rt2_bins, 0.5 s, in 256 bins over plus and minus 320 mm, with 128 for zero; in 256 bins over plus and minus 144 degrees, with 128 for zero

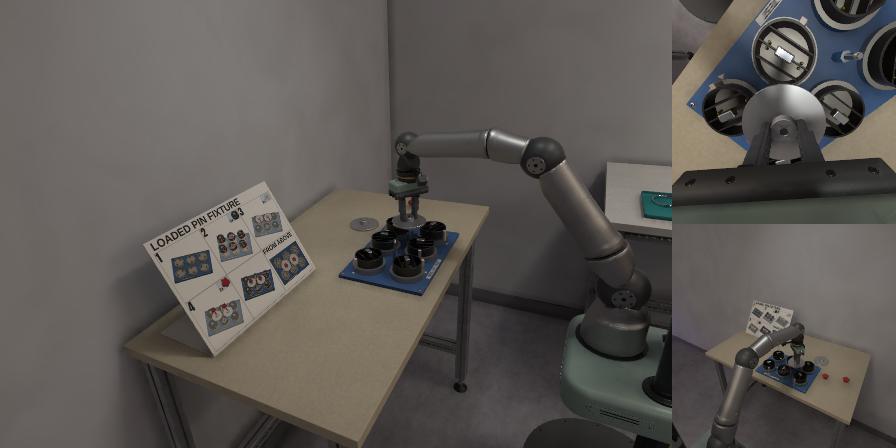R 615 -56 108, 0 0 -100, 63 78 0, 29. Base. Camera 162 1132 699, 47 -77 -43, -87 -48 -8

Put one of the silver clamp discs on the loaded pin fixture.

0 128 128 123 128 128 128 255 128 128 128
